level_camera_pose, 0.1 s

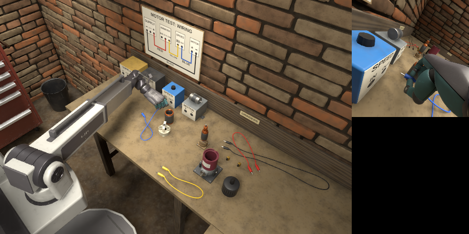R -57 1052 1042, 30 95 -3, 74 -26 -62, 0, tips 18 37 104, 19 57 104, 7 32 70, -8 29 65, -16 31 56. Base. Camera 1957, 1 74 68, 100 -1 0
R486763510530595497574474438000t500500500i500500500m500500500r500500500l500500500 B500500500

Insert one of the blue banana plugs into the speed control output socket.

R488765514530595496573474437000t501507495i501494497r500500499l501500501
